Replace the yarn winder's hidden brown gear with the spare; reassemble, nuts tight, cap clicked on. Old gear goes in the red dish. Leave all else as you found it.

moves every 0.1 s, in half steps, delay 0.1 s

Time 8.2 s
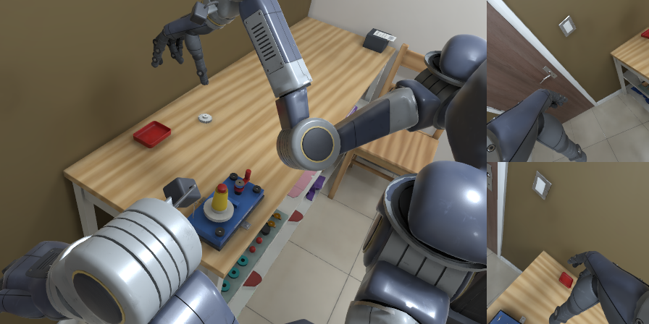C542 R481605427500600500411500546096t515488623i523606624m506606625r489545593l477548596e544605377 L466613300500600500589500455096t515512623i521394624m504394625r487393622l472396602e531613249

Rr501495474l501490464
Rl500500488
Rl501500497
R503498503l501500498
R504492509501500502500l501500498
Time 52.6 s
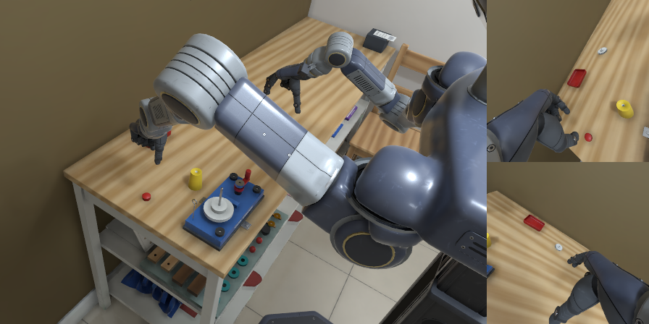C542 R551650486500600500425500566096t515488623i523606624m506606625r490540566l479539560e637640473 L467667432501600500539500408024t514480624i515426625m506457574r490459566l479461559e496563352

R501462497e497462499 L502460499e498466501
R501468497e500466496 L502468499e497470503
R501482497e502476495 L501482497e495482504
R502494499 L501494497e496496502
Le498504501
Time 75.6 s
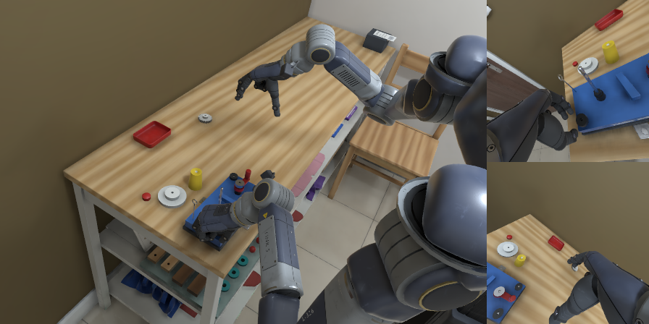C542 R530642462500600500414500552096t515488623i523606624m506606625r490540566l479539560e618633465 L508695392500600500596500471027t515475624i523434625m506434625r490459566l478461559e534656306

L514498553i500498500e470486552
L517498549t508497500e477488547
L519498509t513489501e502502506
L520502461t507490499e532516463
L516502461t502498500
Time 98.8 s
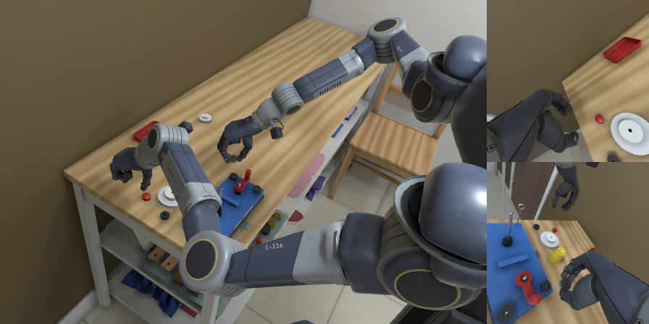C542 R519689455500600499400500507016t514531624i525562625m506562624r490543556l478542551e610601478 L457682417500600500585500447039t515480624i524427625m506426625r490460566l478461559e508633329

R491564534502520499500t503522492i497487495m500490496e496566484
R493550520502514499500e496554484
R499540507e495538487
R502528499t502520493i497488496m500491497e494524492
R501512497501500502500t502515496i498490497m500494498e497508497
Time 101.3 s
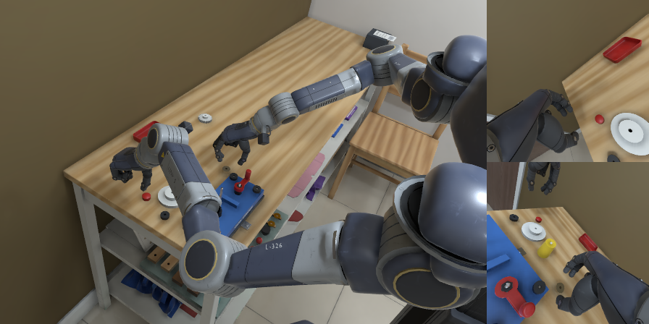C542 R519686456499600500403499526045t515517624i524577626m506576625r490541564l478539559e614608477 L457682417500600500585500447039t515480624i524427625m506426625r490460566l478461559e508633329

R516446441499512498500
R520472430499514498500
R522502423500516500500
R520526430500516500500
R516546445500512500500e480554478
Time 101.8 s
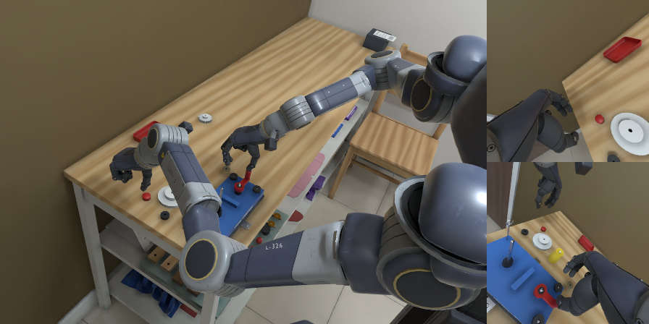C542 R524681438500600500408500539045t515517624i524577626m506576625r490541566l479539560e612616474 L457683417500600500585500447039t515480624i524427625m506426625r490460566l478461559e508633329

R510554463500506500500
R506548482
R504534494
hold
R502502499
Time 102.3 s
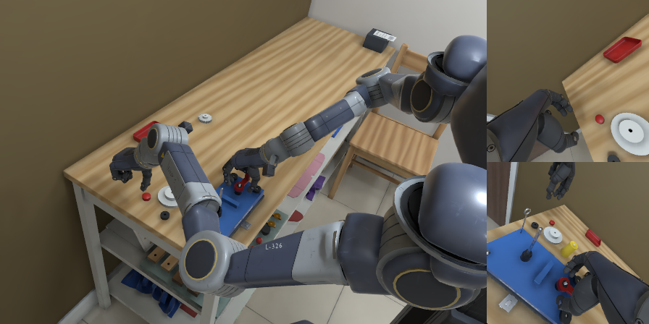C542 R525692433500600500409500542045t515517624i524577626m506576625r490541566l479539560e611624470 L457683417500600500585500447039t515480624i524427625m506426625r490460566l478461559e508633329

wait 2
Rt500504501i500494500m500496501
hold
Rt500505500i500494500m500495500
Rt500505500i500494500m500494500
Rt500505500i500494500m500494500
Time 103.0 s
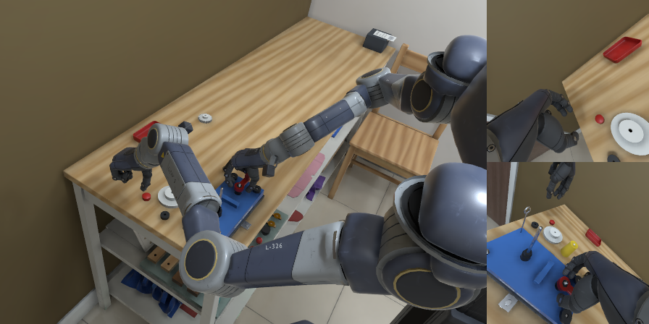C542 R525692433500600500409500542035t515521625i524570626m506572626r490541566l479539560e611624470 L457683417500600500585500447039t515480624i524427625m506426625r490460566l478461559e508633329

Rt500505500i500494500m500494500
Rt500505500i500494500m500494500
Rt500505500i500494500m500494500
Rt500501500i499499500m500494500
Rt500502499i499497499m500498499
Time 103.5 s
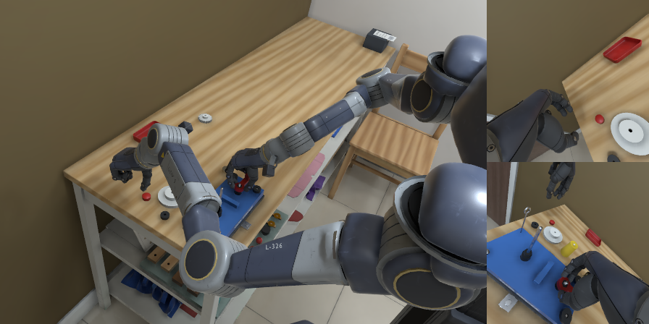C542 R525692433500600500409500542021t515527625i525563626m506563626r490541566l479539560e611624470 L457683417500600500585500447039t515480624i524427625m506426625r490460566l478461559e508633329

Rt501509498i499493498m500496498l500500499
Rt501517495i499490497m499494496r500500497l500500497
R501492497t501517495i498490497m499493497l501500497
R501472497i498490497
R502456499r500500497l501501497
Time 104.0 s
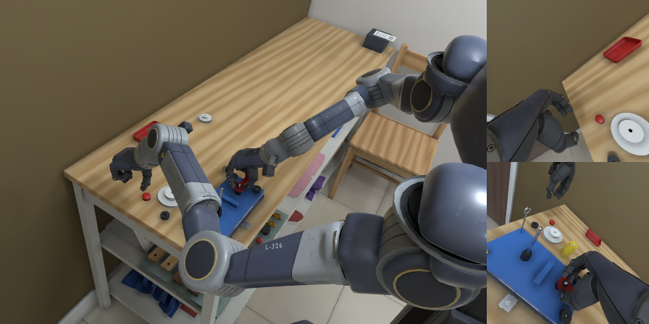C542 R525691433500600500409500542018t514529624i524563626m506561625r490541563l479539557e611623471 L457683417500600500585500447039t515480624i524427625m506426625r490460566l478461559e508633329

R506454504t502515496e499472513
R514464518502502499500r500500497
R526486541r499500497l500500498
R538512558504500498500
R543534564r500501497l500500498e556478504
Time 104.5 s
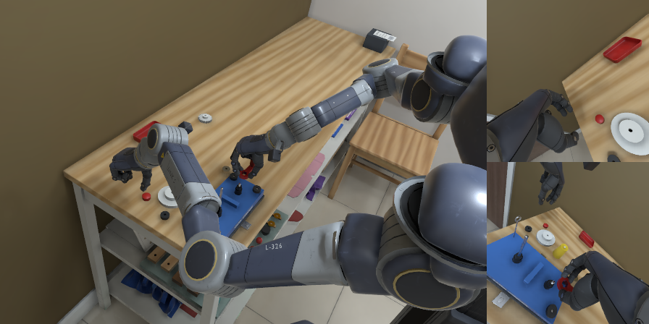C542 R529683440500600501409500542018t514529624i524563626m506561625r490540559l479540554e619616474 L457683417500600500585500447039t515480624i524427625m506426625r490460566l478461559e508633329

R538550560503500497500e548488499
R532560549e535506491
R524562536502500499500r499501499l500501499e524516490
R516554522
R508542509502500499500
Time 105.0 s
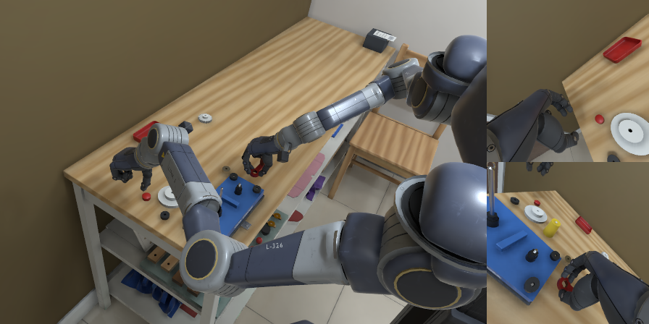C542 R538698454502600503409501542018t514529624i524563626m506561625r490542557l479540552e628618472 L457683417500600500585500447039t515480624i524427625m506426625r490460566l478461559e508633329

R505532502i498489497r500501499l500501499
R502524499
hold
hold
Rt502518494i498489496m500494497
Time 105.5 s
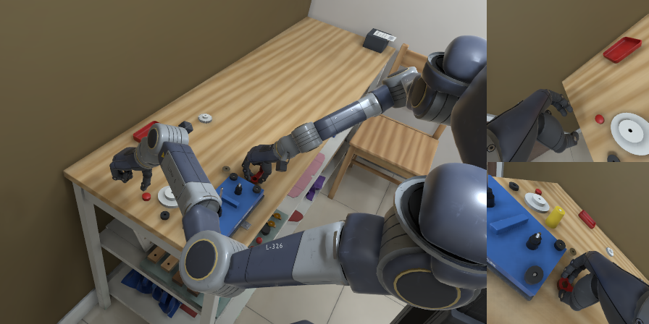C542 R539705455502600504409501542018t514528624i524562626m506561625r490543556l478542551e628621470 L457682417500600500585500447039t515480624i524427625m506426625r490460566l478461559e508633329

Rt503521494i498488496m500493497
Rt502513497i499493498m500495498
Rt500502500i500499500m500499500
Rt500499500i500501500m500501500
Rt500498500i500503500m500503500
Rt500497500i500505500m500504500
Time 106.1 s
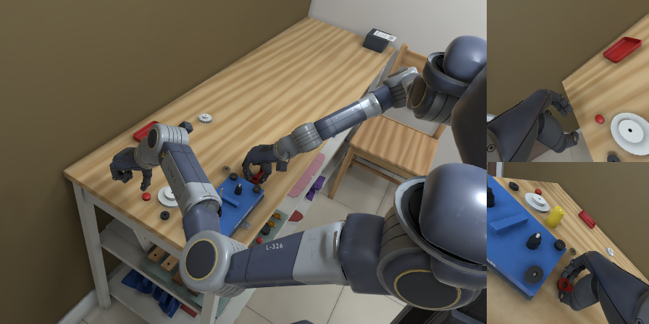C542 R539705455502600504409501542021t514526625i524562626m506562625r490543556l478542551e628621470 L457682417500600500585500447039t515480624i524427625m506426625r490460566l478461559e508633329

Rt501495499i500510500m500508500r500499502l500499501
Rt501495499i500512500m500508500r500497503
Rt501498500i499511500r500498506l501498505
Rt500501500i499508500r500499504l501499504
Rr500500503
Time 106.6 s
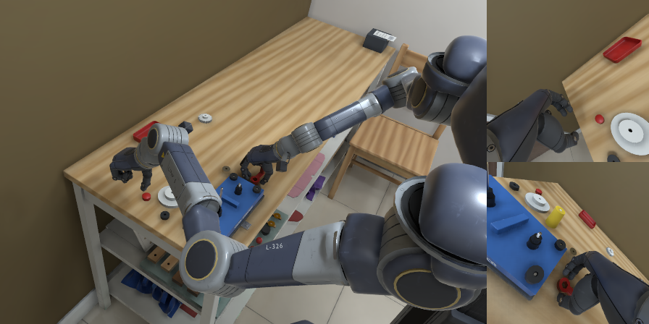C542 R539705455502600504409501542037t515521624i523573625m506571625r490540560l478540554e628621470 L457682417500600500585500447039t515480624i524427625m506426625r490460566l478461559e508633329

R501492497i500502500r500500502l500500502
R502470495500504500500r500500502
R502452488500510500500i501497500r500500502l500500502
R501448476499522503500i501496500r500500502e495504498
R501450467499532503500i500496500r500500502l500500502
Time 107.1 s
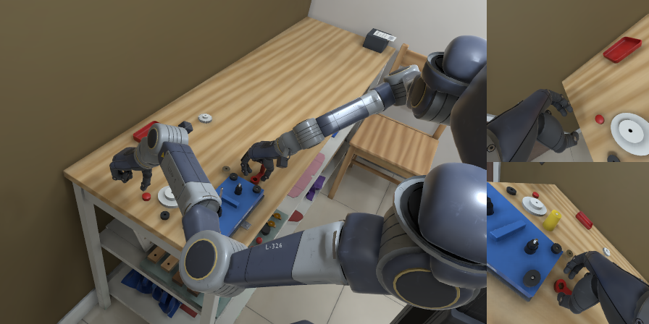C542 R539698454502600503412501547036t515522624i524575625m506571625r490540564l478539557e629620471 L457682417500600500585500447039t515480624i524427625m506426625r490460566l478461559e508633329

R500454463498536501500m501500500r500500502
R500462463500536500500
R500478463501536502500l501500501
R501492462499536503500
R502498464498536501500
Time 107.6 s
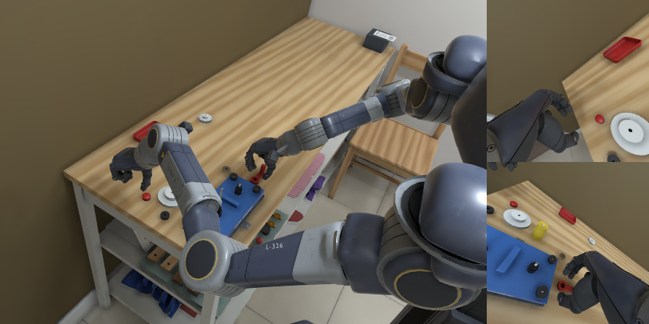C542 R539689444501600501433500574034t515522624i523572625m507571625r490540566l479539559e623633464 L457683417500600500585500447039t515480624i524427625m506426625r490460566l478461559e508633329

R500502465498534501500e460546467
R501508467500532500500e463540468
R501518476500526500500
R501532487
R502534495
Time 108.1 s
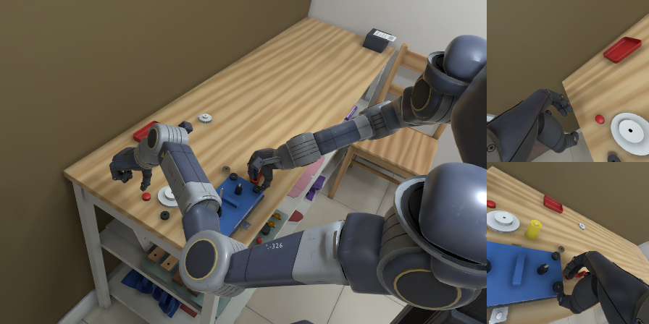C542 R539692436500600500457500590034t515522624i523572625m507571625r490540566l479539559e615643456 L457683417500600500585500447039t515480624i524427625m506426625r490460566l478461559e508633329

R503520497501500502500
hold
R502498499500500500500
hold
hold
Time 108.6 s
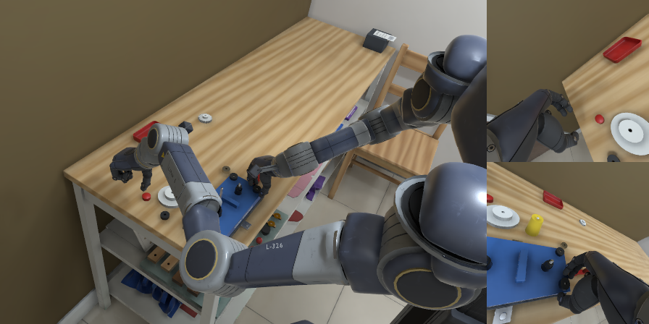C542 R539695436500600500457500590034t515522624i523572625m507571625r490540566l479539559e616643455 L457683417500600500585500447039t515480624i524427625m506426625r490460566l478461559e508633329

R529498492
R550496485t501506500i500498500m499497500r500500499
R518496481t500502500i500501500m500497500r500501500
R475500476t501504499i500495499r500500499
R451500467t501510497i500490498m500496498r500500497l500500498e446526475
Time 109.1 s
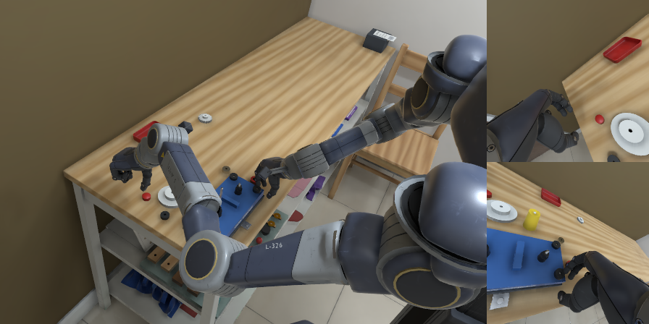C542 R543695434500600500458499591033t515525624i523577626m506569625r490540566l479539559e617644454 L457682418500600500585500447039t515480624i524427625m506426625r490460566l478461559e508633329

R447500468t502518495i500484497m499493497r500500497
R450500500t501515496i499488498r500500497l501500497
R465500541t501510497i499493499m500485496r500500497
R503498549t498485504i501505502m501502502r500500502l500500502
R538498534t498483505m501506503r500501503l500500502
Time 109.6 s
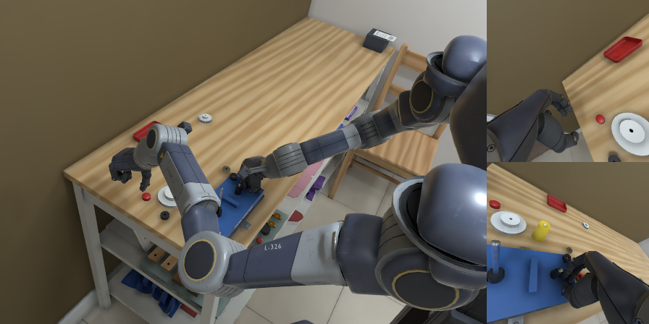C542 R532695437500600500457500590004t517543619i523562623m506561622r490540562l479539556e613645454 L456683417500600500585500447039t515480624i524427625m506426625r490460566l478461559e508633329

R552498526
R556500520t491486504r500500502l500500502e545476520
R558504482t486483504
R546506439t487478504
R502502443t493488501
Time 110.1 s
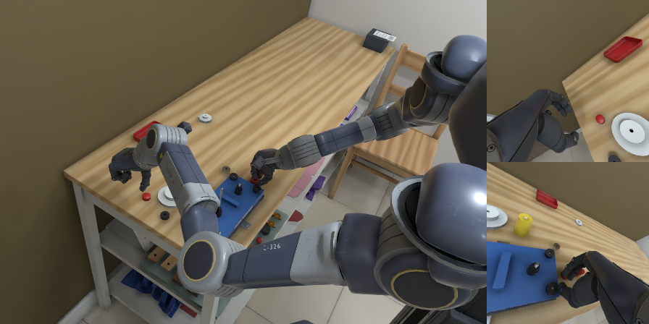C542 R544695438499600500458500591027t517527624i524568625m507568625r490540566l479539560e622643456 L457682418500600500585500447039t515480624i524427625m506426625r490460566l478461559e508633329

R463500464t498500500
R444500465t501505500
R444500465i501491499
R452500499i500491499
R468500542t501501500i500498500m500492498
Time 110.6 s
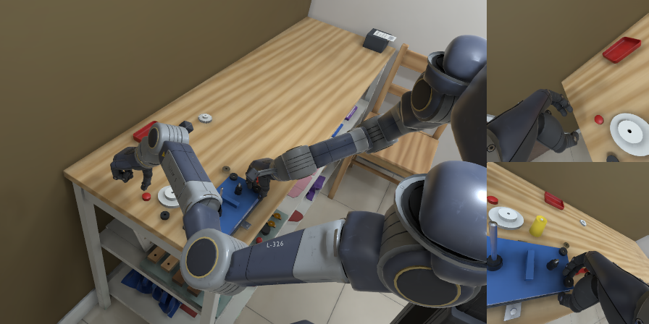C542 R535695431500600500458500591031t514524625i524568625m507572626r490540566l479539560e612649449 L456683418500600500585500447039t515480624i524427625m506426625r490460566l478461559e508633329

R504498550i500501500m500497499
R538498534m500499500e540480522
R550498526m500501500e547476523
R554500525
R551500493t489508499
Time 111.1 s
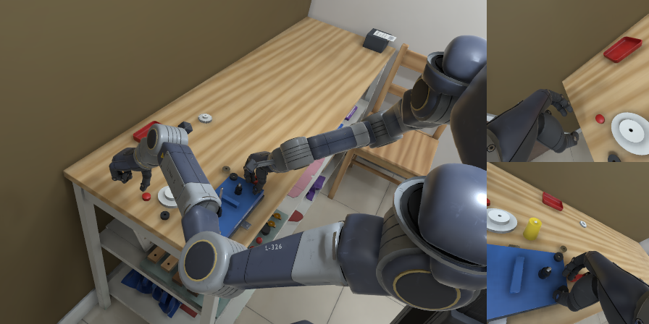C542 R539695440500600499457501590036t523517626i524568625m506568625r490540566l479539560e622643455 L456683417500600500585500447039t515480624i524427625m506426625r490460566l478461559e508633329

R536500452t494509498
R499500446t499502499
R463498464
R446498464
R448500465i501491499
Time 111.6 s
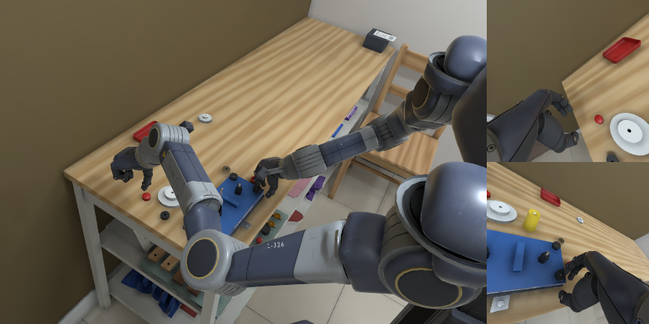C542 R541695433500600501459499591032t514526624i524575626m506571625r490540566l479539560e617649449 L457682418500600500585500447039t515480624i524427625m506426625r490460566l478461559e508633330

R454500500i500493499m501494499
R466500543i500498500m500491499
R502498551i500501500m500497499e516482523
R538498534m500499500e540480522
R550498526m500501500e550480520
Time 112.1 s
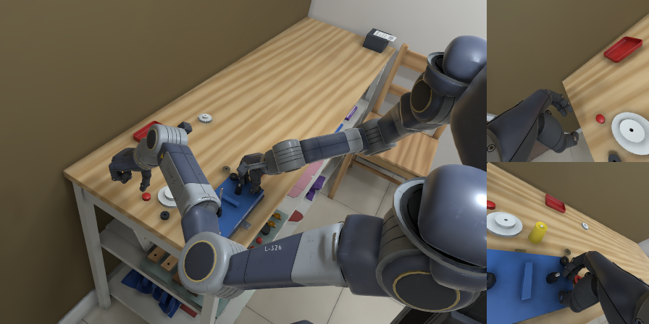C542 R534695438500600500457500590027t518525624i524568625m506567625r490540566l479539560e617647451 L456683417500600500585500447039t515480624i524427625m506426625r490460566l478461559e508633329

R554500525
R554500494t487506500
R539500453t492509499
R500500448t499503500
R464498466t501500500
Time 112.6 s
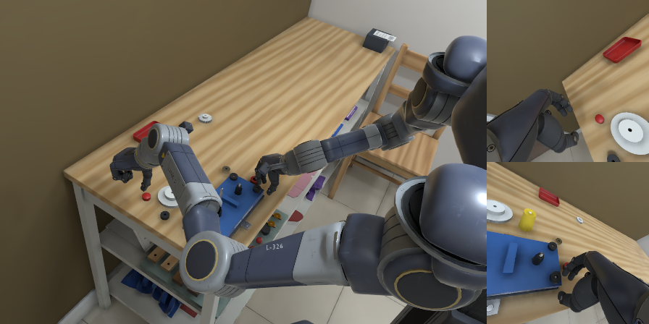C542 R545695435500600500458500591028t513526624i524569625m506568625r490540566l479539560e623647450 L457682418500600500585500447039t515480624i524427625m506426625r490460566l478461559e508633329

R446498464t502499500
R448500464i500492499
R454500500i499493499
R467500545i500498500m500491498
R502498551i500501500m500497499
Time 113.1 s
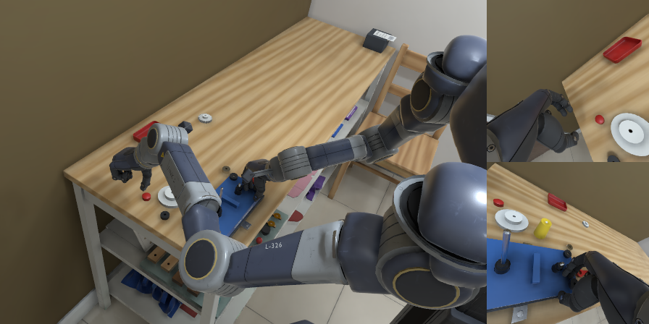C542 R533695433500600500457500590028t515525624i523567625m506569625r490540566l479539560e614651446 L456683417500600500585500447039t515480624i524427625m506426625r490460566l478461559e508633329

R538500534e540482522
R552500526m500501500e550478525
R550500525m500501501e545478520
R523500499t490505500
R490500467t491510498
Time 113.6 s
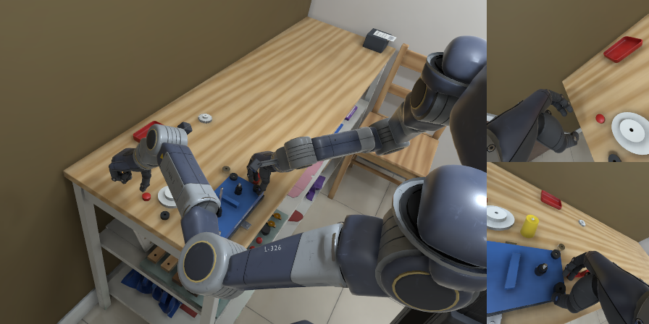C542 R541695441500600500458500591034t517520625i524568625m506568625r490540566l479539560e624647450 L457682417500600500585500447039t515480624i524427625m506426625r490460566l478461559e508633329

R485500465t495506499
Rt498503499
Rt502499500
hold
hold
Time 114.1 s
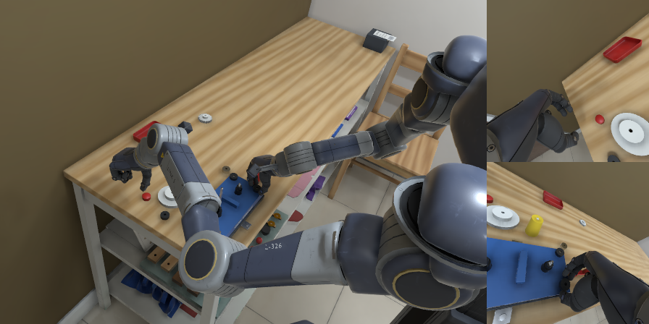C542 R539695436500600500457500590027t514527624i524568625m506568626r490540566l479539560e620650447 L457683417500600500585500447039t515480624i524427625m506426625r490460566l478461559e508633329

hold
R529500492
R550500485
R518498481
R475500476i499493499
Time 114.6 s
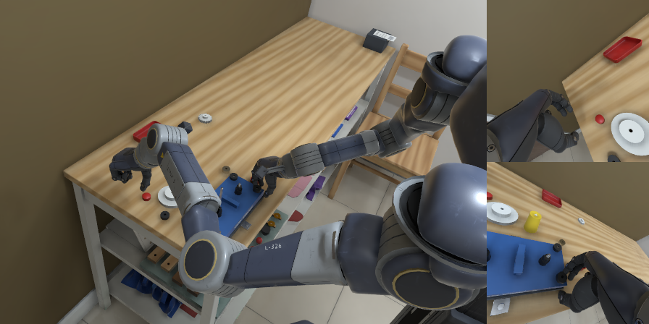C542 R544695435500600500458500591031t515525624i524575626m506568626r490540566l479539560e624648448 L456683417500600500585500447039t515480624i524427625m506426625r490460566l478461559e508633329

R453500466i500491499
R448500465i500488499
R452500501i499491498m501494498
R467500545i500499500m501491498
R504498550i500503500m500497499e516484522
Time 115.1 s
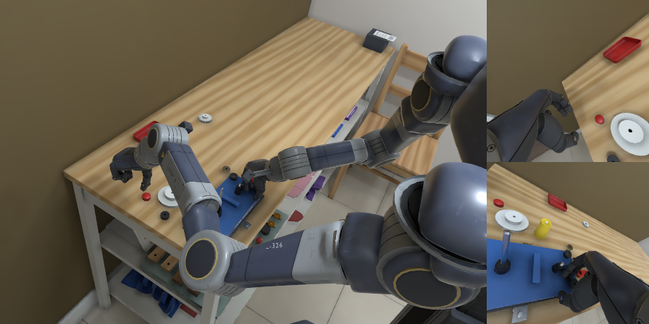C542 R532695434500600500457500590026t515525624i523564624m506569625r490540566l479539560e615653443 L456683417500600500585500447039t515480624i524427625m506426625r490460566l478461559e508633329

R538500534m499500500e538482523
R552500526m500501500e549480523
R556500524t493501500
R553500492t489504500
R537500454t491509499
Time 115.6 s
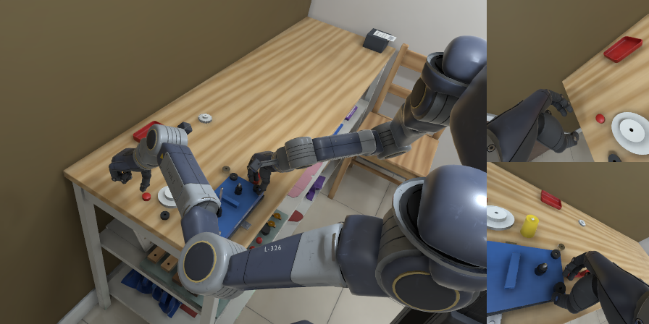C542 R542695441500600500458500591032t517522625i523568625m507568625r490540566l479539560e627648448 L456682417500600500585500447039t515480624i524427625m506426625r490460566l478461559e508633329

R500500448t498503500
R464498466t500501500
R446498464i501498500
R448500464t501499500
R454500500i500494500m500494499
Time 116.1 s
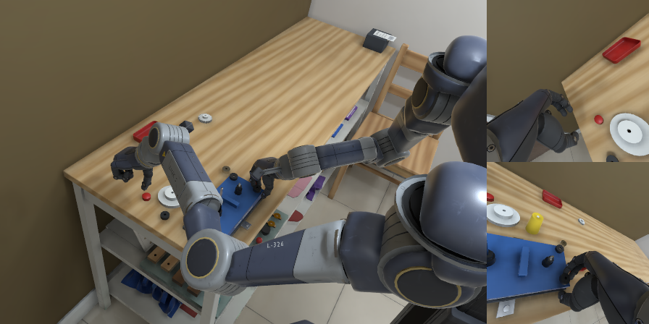C542 R537695432500600500458500591032t515526624i524570625m507576627r490540566l479539560e618655440 L457683418500600500585500447039t515480624i524427625m506426625r490460566l478461559e508633329

R469500546i500499500m499493499
R504498550m500498500
R536500534
R549500529m500501500
R554500525
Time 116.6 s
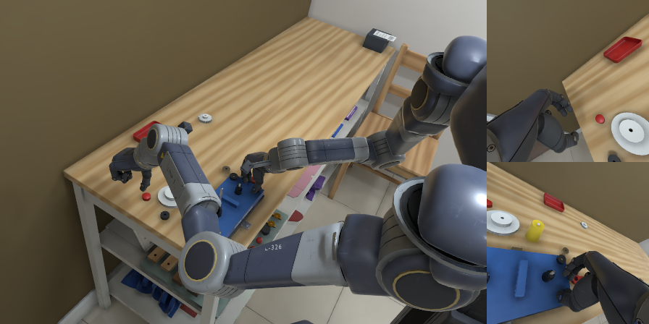C542 R536695439499600499457501590033t522520625i524568625m507568625r490540566l479539560e624652443 L457683417500600500585500447039t515480624i524427625m506426625r490460566l478461559e508633329

R551500491t493510499
R535500448t497507499
R498498449t499502500
R463498464
R449500463t501499500
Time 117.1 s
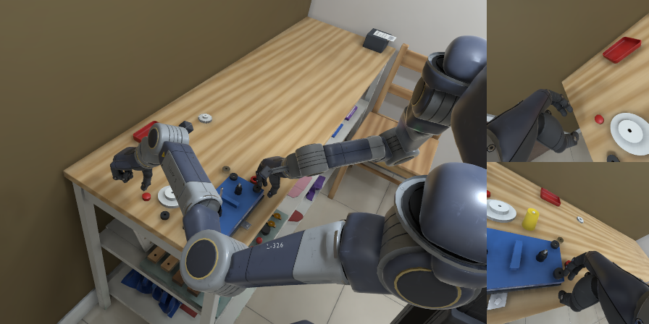C542 R543695434500600501458499591030t514526624i523574626m506568625r490540566l479539560e625654440 L457682418500600500585500447039t515480624i524427625m506426625r490460566l478461559e508633330

R451500467i500491499
R458500503i500495499m500493498e466512477
R470502547i500499500m500491498
R503500553i500501500m500498500
R536500534
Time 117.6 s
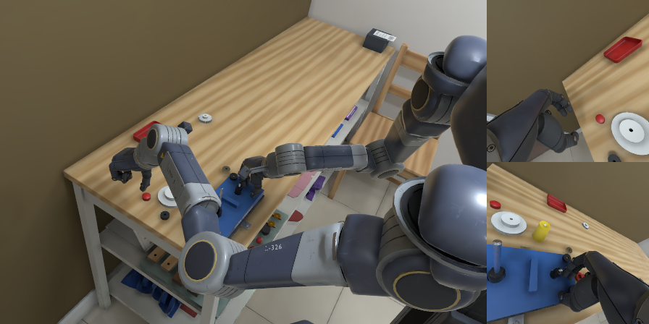C542 R532695437500600500457500590027t515526624i524567625m506567625r490540566l479539560e619656437 L457682417500600500585500447039t515480624i524427625m506426625r490460566l478461559e508633329

R550498526
R550498525m500501500
R521500498t493510499
R487504460t498507499
R484502463t500502500
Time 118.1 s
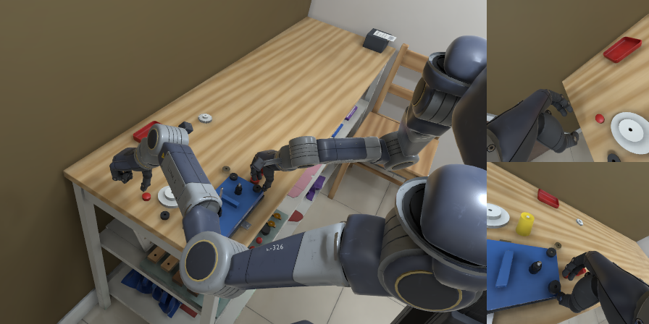C542 R540695439500600500457500590029t514525624i524568625m506568625r490540566l479539560e625654438 L457682417500600500585500447039t515480624i524427625m506426625r490460566l478461559e508633329

R495500483t501500500
R500498496
hold
Rt500504500i500496500m500496500
Rt500505500i500495500m500495500
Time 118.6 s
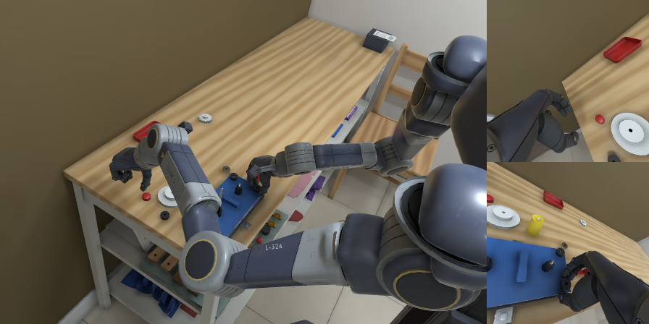C542 R539695436500600500457500590028t515526624i524568625m506568625r490540566l479539560e624655437 L457682417500600500585500447039t515480624i524427625m506426625r490460566l478461559e508633329

Ri500495500m500495500
Rt500504500i500495500m500495500
Rt500499500i500495500m500499500
Rt501504499i499498499m500498499l500500499
Rt502514496i499495498m500494497r500500498l500500498
Rt502519494i498493497m500492496r500500497l501500497
R502500499500496500500t502517495
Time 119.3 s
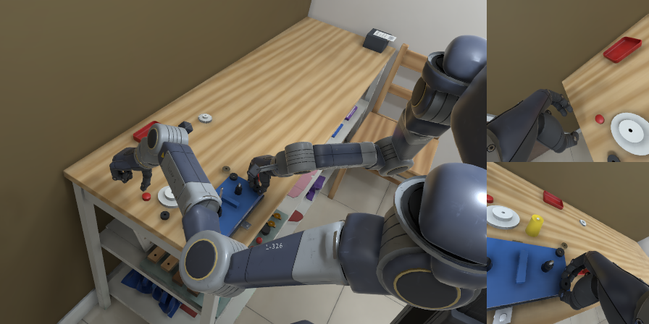C542 R538695436500600500457500590017t515530624i524562625m506563625r490540565l479539559e624655437 L457683417500600500585500447039t515480624i524427625m506426625r490460566l478461559e508633329

R500498500500470500500i499492498m499492497r500500497l501501497
R500498500502444499500r500500497
R502498499500444500500t501518494m500492497l500500498
R501496497498456501500t499520493i498491497m500492497r500500497l500500498
R501492497500464500500t497522492i498489496m500491496l500500498
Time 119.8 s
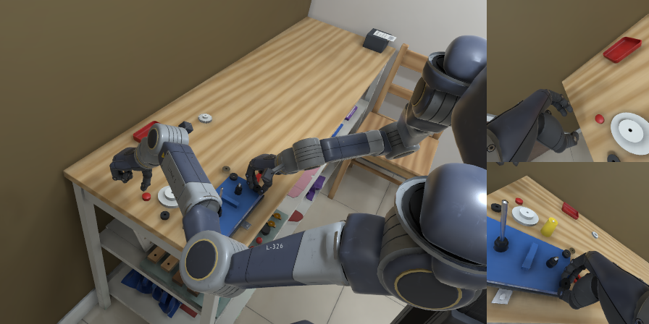C542 R539695436501600500429500570015t519531624i524562625m506561625r490540561l479540555e630645451 L457682417500600500585500447039t515480624i524427625m506426625r490460566l478461559e508633329

R501490497501468502500t495523491r500501497l500501498
R499482498501478502500l500501498
R501474497500488500500t493522491r499501498l500501498
R503464503
R507464512500504500500t497518494i499492498r499501499l500501499
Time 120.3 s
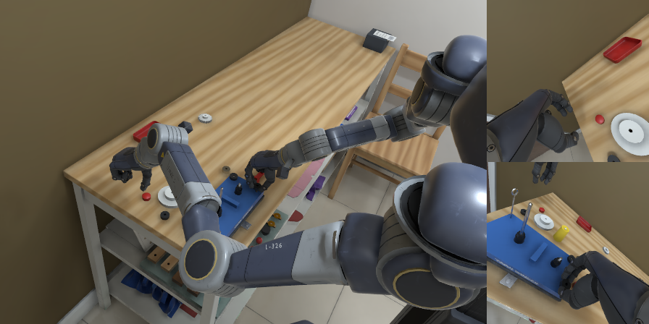C542 R539691436500600500415500553015t515533624i524560625m505564625r490541557l478541552e632639457 L457682417500600500585500447039t515480624i524427625m506426625r490460566l478461559e508633329

R516480537500516500500t500513496i499495499m501489496
R523498560500528500500r500502499
R529506573500534500500t501514496e529494492
R530508576500536500500t502515495e527494493
R530508576500536500500
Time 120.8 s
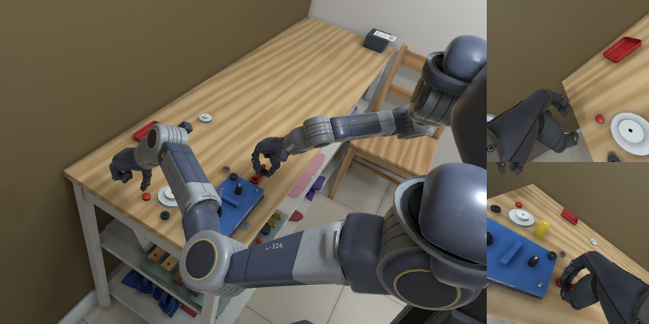C542 R544689450500600500429500571016t512531624i523560625m507564626r490543556l478542551e639637455 L457682417500600500585500447039t515480624i524427625m506426625r490460566l478461559e508632329

R532512575500534500500
R529526568500532500500
R524542562502528499500
R517548545502522499500
R511546526500514500500t502516495i499495498m499488495
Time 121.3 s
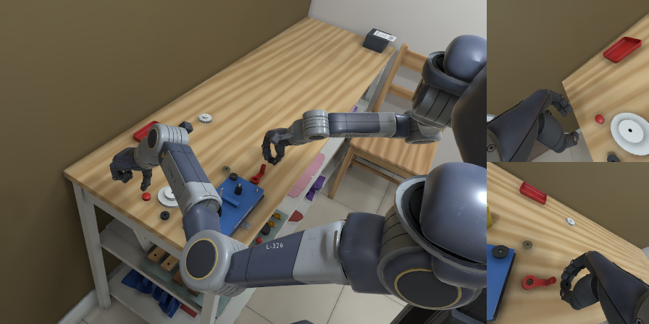C542 R552697470500600500453500589016t513532624i523560625m507564626r490543556l478542551e643639450 L457683417500600500585500447039t515480624i524427625m506426625r490460566l478461559e508632329

R507540510t503515496m499489496
R503532501e495506498
R501516497e496504502
R501504497e496502502
R502502499500502500500t501519494m499490496e498500501
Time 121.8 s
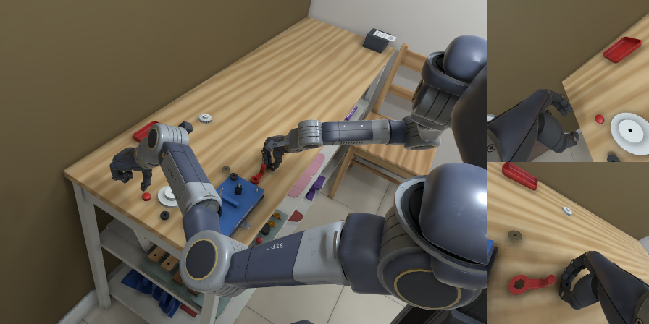C542 R552705472500600500457500590016t515531624i523560625m506563625r490543556l478542551e643641449 L457682417500600500585500447039t515480624i524427625m506426625r490460566l478461559e508633329

Rt501521493i499494498m499489496
Rt502523491i499493497m499488494
R502498499m500488495
hold
Rt501522492m500487495
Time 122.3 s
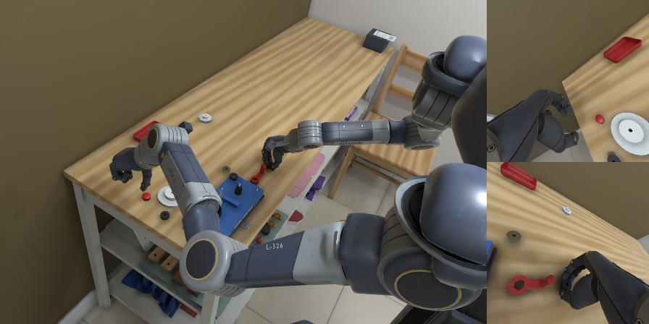C542 R552705473500600500458500591015t515532624i524560624m506563625r490543556l478542551e642641449 L457683417500600500585500447039t515480624i524427625m506426625r490460566l478461559e508633329

hold
Rt500518494i499493498m500489496
Rt500508498i499497499m500495498
Rt500499500i500501500m500501500
Rt500498500i500502500m500502500
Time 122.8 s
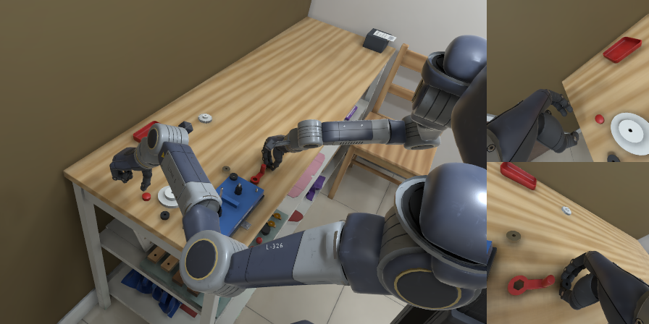C542 R552705473500600500458501591016t515531624i524560625m506563625r490543556l478542551e642641449 L457682417500600500585500447039t515480624i524427625m506426625r490460566l478461559e508633329

Rt500498500i500503500m500503500
R501500497t500497500i500504500m500504500
Rt500494500i500507500m500506500r500498504l501498502
Rt500494500i500507501r500499503l500499503
Rr500498507l501498505
